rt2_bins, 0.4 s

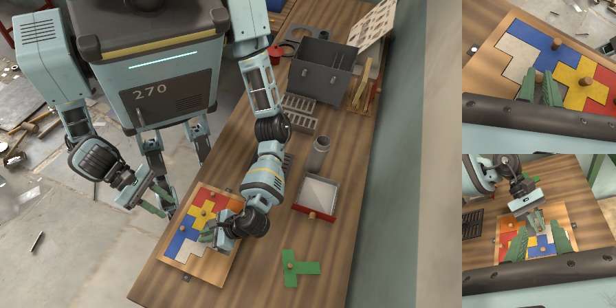R 374 -109 215, 57 58 -59, 71 -70 0, 37. L 424 -31 39, -33 -64 -70, -89 46 0, 14. Base. Camera 771 -81 940, -55 23 -80, 38 92 0

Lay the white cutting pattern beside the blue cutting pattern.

0 128 128 128 128 128 128 168 128 128 128 128 128 128 189 128 128 128
